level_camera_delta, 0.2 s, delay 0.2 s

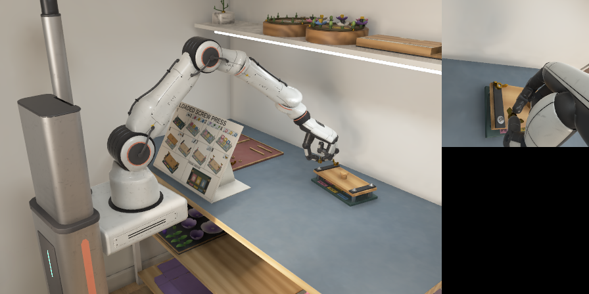R 381 710 1548, 2 100 -1, 100 -2 -8, 0, tips 24 51 155, 26 80 157, 9 64 89, -14 61 80, -31 59 72. Base. Camera 799, 0 38 92, 100 1 0

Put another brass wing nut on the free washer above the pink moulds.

R507514496500498499501t500505498i501495497m500500500r500500500l501500500 B500500500
